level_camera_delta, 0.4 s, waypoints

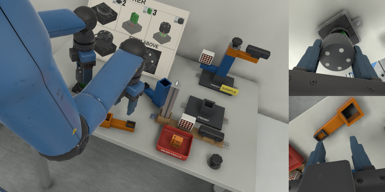R 39 638 565, 0 100 1, -78 -1 62, 50. L -113 640 695, -1 100 0, 47 1 -88, 58. Base. Camera 1529, 12 71 69, 99 -17 0

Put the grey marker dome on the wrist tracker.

R504500496500501500500 L505501498500500500490 B500500500
